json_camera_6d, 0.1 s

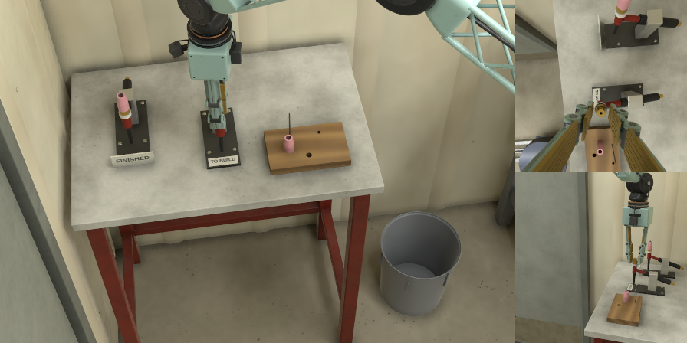R -88 -131 1910, 3 61 79, 9 -79 61, 35. Camera 1593, -3 -61 -79
{"arm": {"position": [-0.088, -0.131, 1.910], "rotation": [-0.996, -0.050, 0.080, 0.088, -0.790, 0.607], "gripper": 0.035}}

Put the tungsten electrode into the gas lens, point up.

{"arm": {"position": [-0.088, -0.135, 1.906], "rotation": [-0.996, -0.051, 0.080, 0.089, -0.790, 0.607], "gripper": 0.035}}
